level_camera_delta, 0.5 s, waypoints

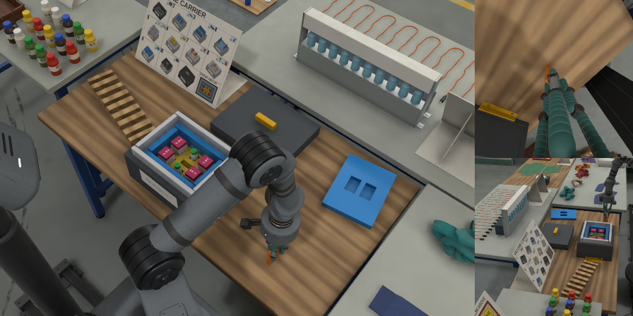R 128 1278 604, 1 100 0, 65 0 -76, 23. Base. Camera 1345, 1 81 59, 100 -2 0

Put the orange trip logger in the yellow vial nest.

R478381523499502501496
